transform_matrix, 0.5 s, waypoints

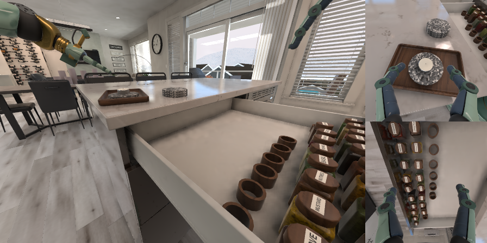R 352 65 268, 0 0 -100, 0 100 0, 83, tips 0 -50 96, 0 49 97. L 197 527 230, 80 -17 -57, -21 -98 0, 61, tips 0 36 97, 0 -36 97. Camera 96 71 229, 62 69 -38, 74 -67 0
right matrix: -1.000 0.000 0.004 0.352 0.000 1.000 0.002 0.065 -0.004 0.002 -1.000 0.268; gripper: 0.083; thumb: 0.000 -0.050 0.096; index: 0.000 0.049 0.097
left matrix: 0.561 -0.206 0.802 0.197 -0.122 -0.978 -0.167 0.527 0.819 -0.004 -0.574 0.230; gripper: 0.061; thumb: 0.000 0.036 0.097; index: 0.000 -0.036 0.097

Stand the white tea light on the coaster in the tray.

right matrix: -1.000 0.000 0.000 0.353 0.000 1.000 -0.001 0.066 0.000 -0.001 -1.000 0.268
left matrix: 0.564 -0.207 0.799 0.171 -0.117 -0.978 -0.170 0.532 0.817 0.003 -0.576 0.281; thumb: 0.000 0.037 0.097
